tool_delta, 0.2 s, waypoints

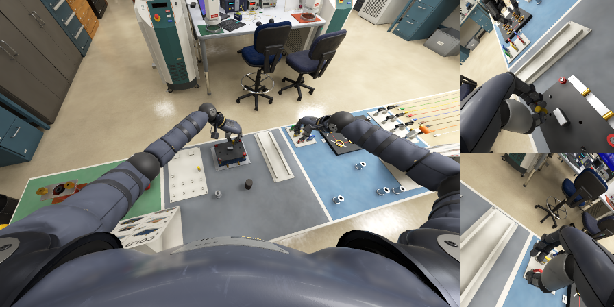R 334 584 459, 0 100 0, -25 0 97, 25, tips 15 27 125, 24 67 126, 6 66 125, -10 40 66, -22 39 60. L 15 632 459, 0 100 0, -99 0 -14, 4, tips 15 -37 124, 24 -56 125, 6 -57 125, -10 -42 59, -21 -40 53. Base. Head 0 59. Camera 736, 0 85 52, 100 0 0

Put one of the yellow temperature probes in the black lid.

R500500500500500500501t500500500m500500500r500500500l500500500 L500500502500500499496t500495498i500501500m500503499r500500499l500500500 B500500500
